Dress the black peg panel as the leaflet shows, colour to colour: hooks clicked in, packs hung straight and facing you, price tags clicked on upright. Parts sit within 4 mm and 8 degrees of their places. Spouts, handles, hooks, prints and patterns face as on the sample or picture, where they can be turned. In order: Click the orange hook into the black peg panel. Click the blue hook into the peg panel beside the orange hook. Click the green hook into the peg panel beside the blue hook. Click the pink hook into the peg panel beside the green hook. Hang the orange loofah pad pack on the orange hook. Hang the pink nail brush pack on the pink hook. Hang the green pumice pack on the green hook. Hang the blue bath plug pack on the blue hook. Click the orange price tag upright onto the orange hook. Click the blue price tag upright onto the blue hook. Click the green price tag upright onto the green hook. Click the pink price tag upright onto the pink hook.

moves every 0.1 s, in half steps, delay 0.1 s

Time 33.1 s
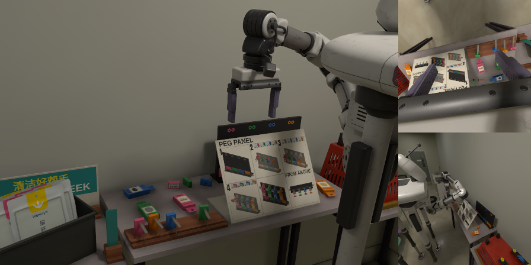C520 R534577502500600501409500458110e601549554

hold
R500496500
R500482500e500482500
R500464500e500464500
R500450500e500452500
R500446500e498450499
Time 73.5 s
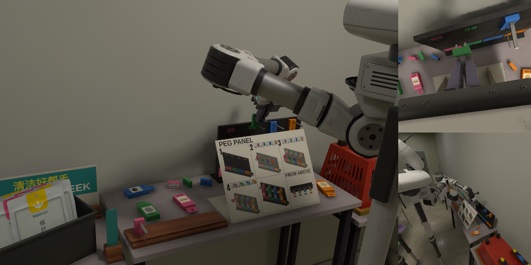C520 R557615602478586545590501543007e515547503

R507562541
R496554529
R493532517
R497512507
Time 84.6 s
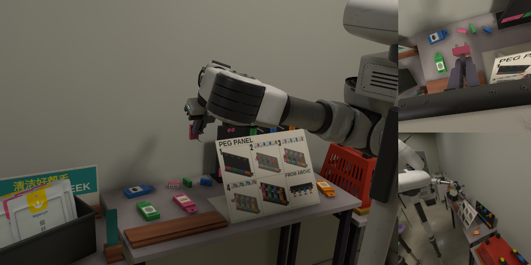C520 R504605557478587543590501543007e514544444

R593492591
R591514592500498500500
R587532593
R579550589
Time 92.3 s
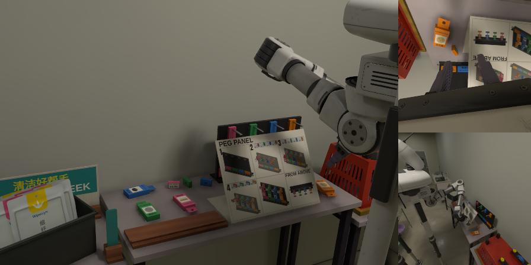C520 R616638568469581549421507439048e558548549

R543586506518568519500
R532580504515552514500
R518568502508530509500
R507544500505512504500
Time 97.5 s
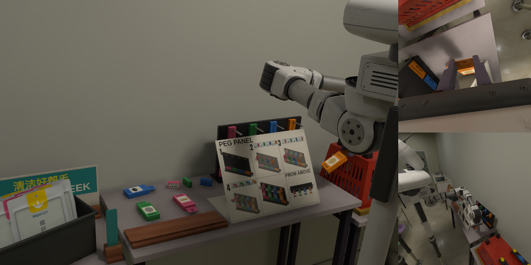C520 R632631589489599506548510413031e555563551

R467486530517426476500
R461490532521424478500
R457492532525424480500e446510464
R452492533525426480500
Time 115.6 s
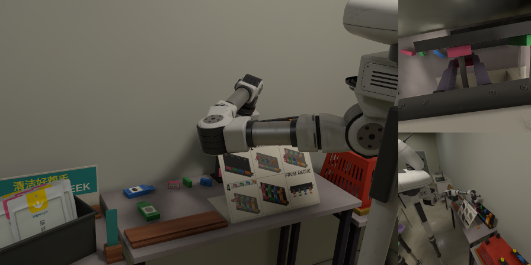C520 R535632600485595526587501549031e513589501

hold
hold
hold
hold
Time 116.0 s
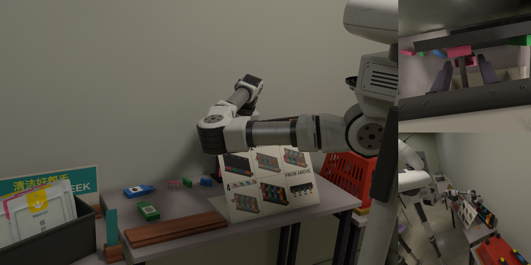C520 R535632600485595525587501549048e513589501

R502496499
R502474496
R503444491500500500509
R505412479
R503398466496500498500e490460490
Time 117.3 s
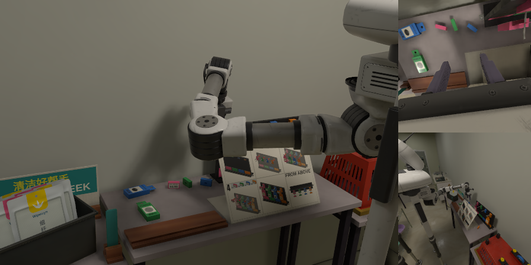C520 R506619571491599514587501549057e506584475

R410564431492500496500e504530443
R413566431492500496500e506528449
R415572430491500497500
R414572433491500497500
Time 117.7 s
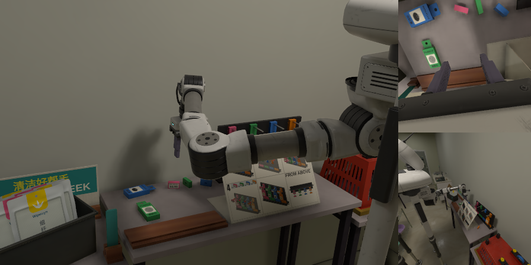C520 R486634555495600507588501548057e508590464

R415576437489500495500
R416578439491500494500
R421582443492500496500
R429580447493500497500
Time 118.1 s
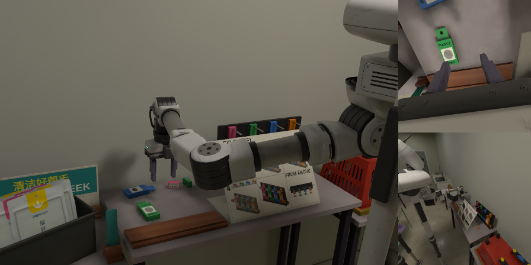C520 R469650542499600501588501548057e509594460

R452572465494500499500
R475558481
R492536496
hold
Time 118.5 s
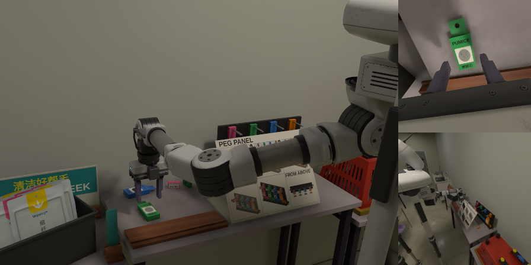C520 R464660539499600499588501548057e510598460

hold
hold
hold
R500520500
R500542500
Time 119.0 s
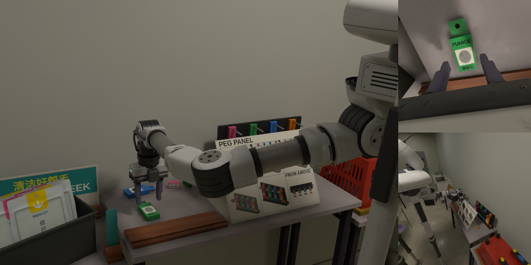C520 R464661539499600499588501548057e510598461

R502554499
R501548502
R500530500
hold
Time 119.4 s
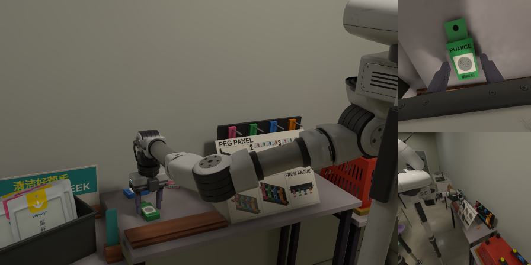C520 R464670539499600499588501548057e511602462

hold
R500500500500500500484
hold
hold
hold
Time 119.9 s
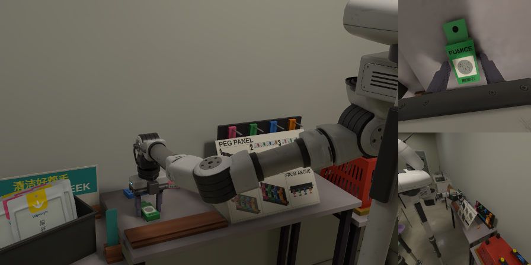C520 R464671539499600499588501548055e511602462

hold
R500500500500500500496
hold
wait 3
R500470500e498494497
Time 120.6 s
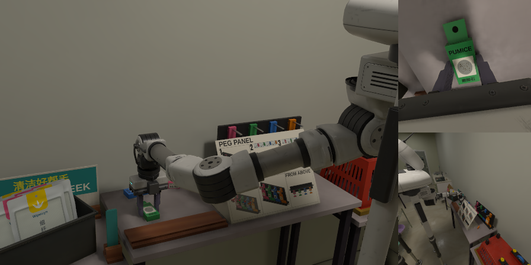C520 R464671539499600499588501548042e511602462

R499444498500506500500
R492436499500530500500
R486452498500554500500
R482476498500570500500
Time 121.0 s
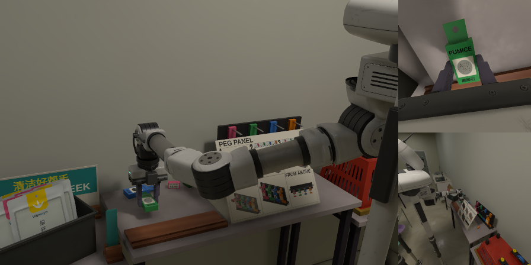C520 R463660538499600499595501531042e510597461

R481494497500576500500
R479504495500580500500
R478504496500580500500
R478504496500580500500
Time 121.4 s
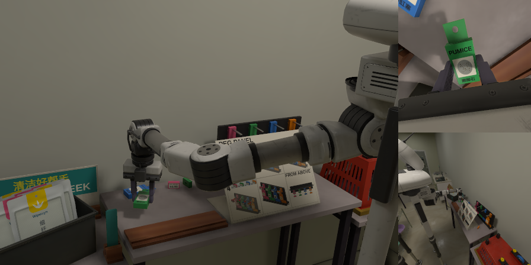C520 R459660538499600499597501477042e509594462

R481506497501576502500
R483518497501564502500
R489532498500548500500
R496540501500526500500e504522512
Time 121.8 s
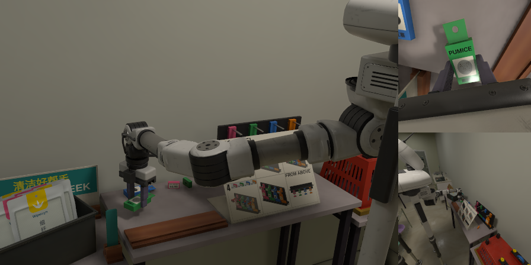C520 R455664537499600500576501435042e508593464

R497538500e506524508
R499530498
R500522500500500500500
R500514500
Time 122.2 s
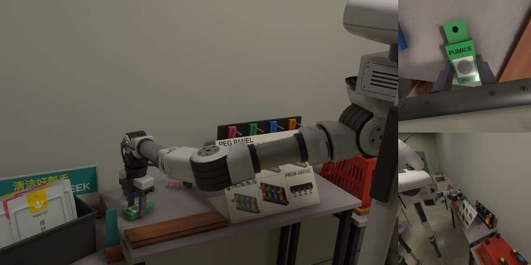C520 R455670537499600500575501434042e509597465

hold
R500500500
hold
hold
R500500500500500500517
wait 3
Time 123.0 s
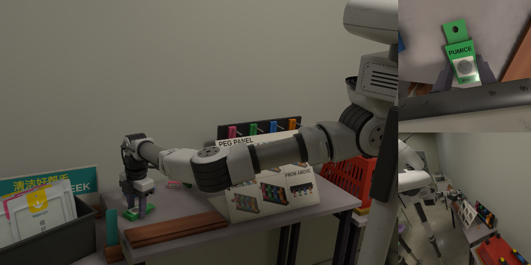C520 R455670537499600500575501433042e509597465

hold
hold
hold
hold
R500486500
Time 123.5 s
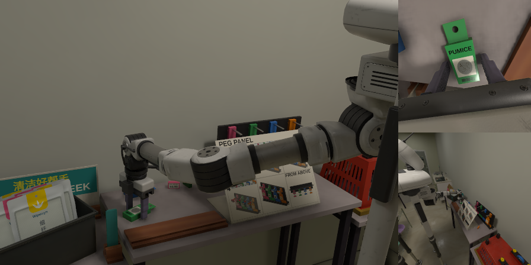C520 R455670537499600500575501433059e509597465

R500460500
R510440510491500508489
R522436528474500523500
R540446547459500536500
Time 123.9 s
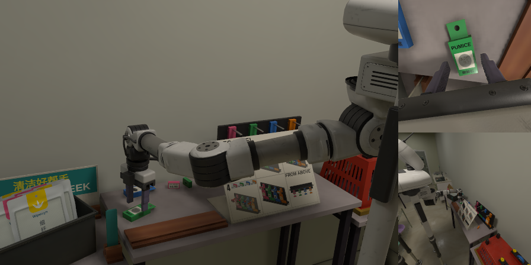C520 R458659541489599489575501433059e508591466

R551458552449500545500
R557472553445500548500
R554484557444500549500e519486640
R543502551454500539500
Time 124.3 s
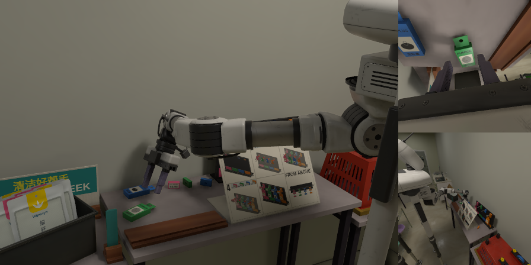C520 R469654552459579455574501433048e508583489

R527526535471500525500
R510530515486498512500
R503520505
R501506502
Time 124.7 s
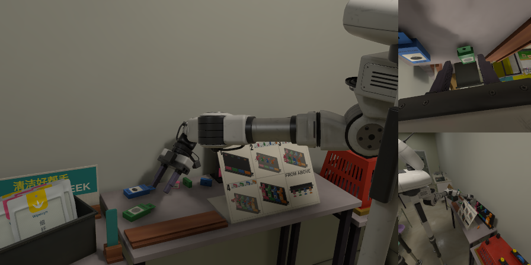C520 R471658556453571448575501434048e512587502

hold
hold
R490514490
R481526479502500499500
R475536471
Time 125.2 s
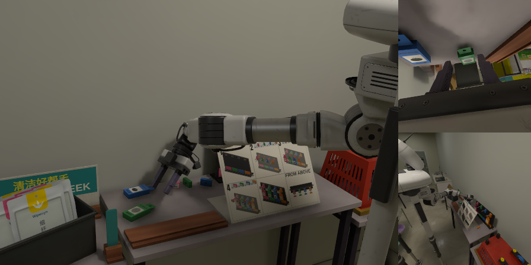C520 R470660554453571448575501434048e512588500

R476536473
R477536474
R481532479
R488518486500502500500
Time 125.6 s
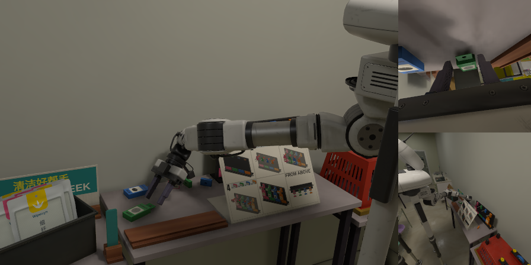C520 R465667549453572448575501434048e512591498

hold
hold
R500500500500500500480
hold
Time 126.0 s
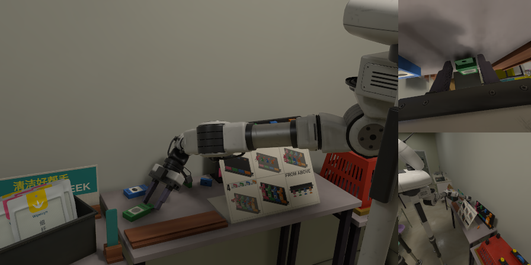C520 R464668548453572449574501433048e512591497

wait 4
R500500500500500500496
hold
hold
R500470500
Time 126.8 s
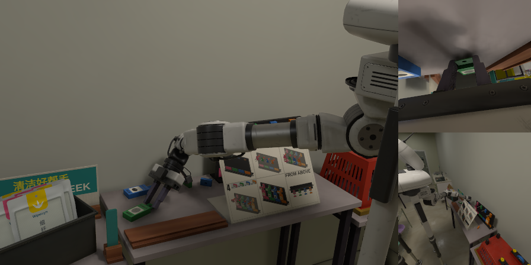C520 R464668548453572449574501433031e512591497

R506436501502498499500
R518398502508492497500
R533380502513486494500e482418474
R546370502516482491500
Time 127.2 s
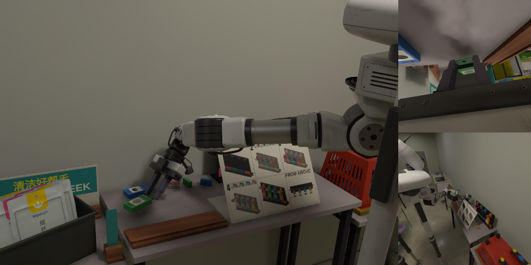C520 R467651548457575450577503437031e508580492

R557370504518478487500
R564374504520476486500
R562372505522474487500e512348482
R563372507522474487500e522328487
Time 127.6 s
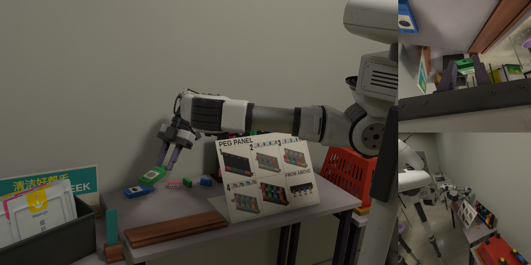C520 R478629549469584455585504448031e507562486

R567364509524472488500e527358479
R573370517525472487500
R573380525525472487500
R580384534525474487500
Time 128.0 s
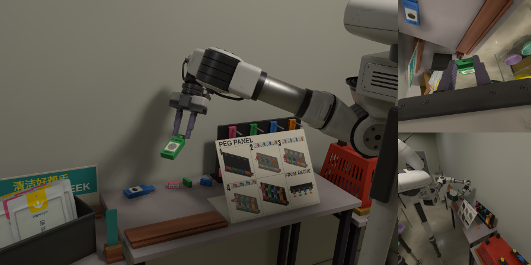C520 R492603551482592466593505465031e512540481

R586388540525474490500e512468496
R593398553526474492500e513472508
R597410562526474492500e515472519
R600426574525474494500
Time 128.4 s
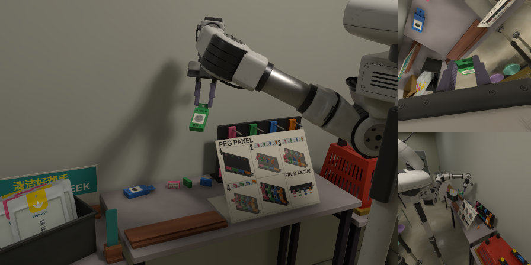C520 R510581561493598482598503483031e515534482

R605442581527474496500
R609462590528472498500e508504553
R607484594530472498500e503520557
R598526592532470500500e494546558
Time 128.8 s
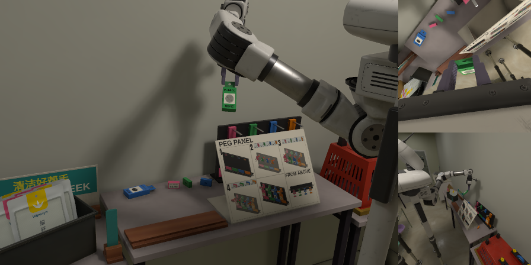C520 R534571580497600502600503504031e517533491

R585562584531470503500e493548546
R565598569529472504500
R547620553528472505500
R532634532526474506500
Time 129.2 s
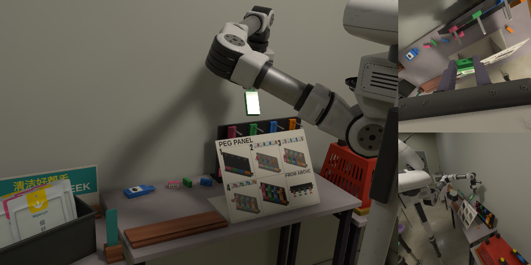C520 R548588594492597522597502525031e516541499

R521638512526476506500
R511640495525478507500
R510636486520480508500
R519616496512486504500
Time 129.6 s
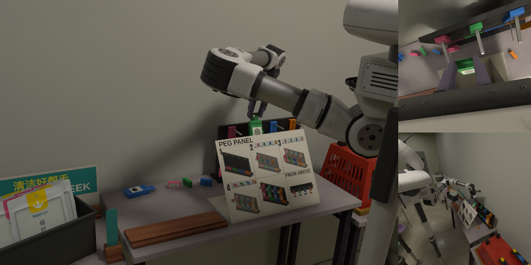C520 R551616595482592536591502541031e513551498

R532588512506494501500
R544550521
R548518523
R532502514
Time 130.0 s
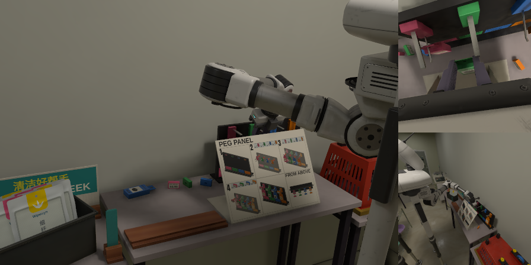C520 R559628599481591538590501543031e515557507

R513498505
hold
hold
R500500500
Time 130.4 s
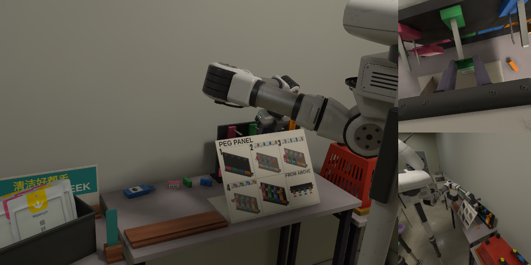C520 R561628599481591538590501543031e515557508

R498502504497500500500
R495502513496500498500
R492504520496500498500
R490504524
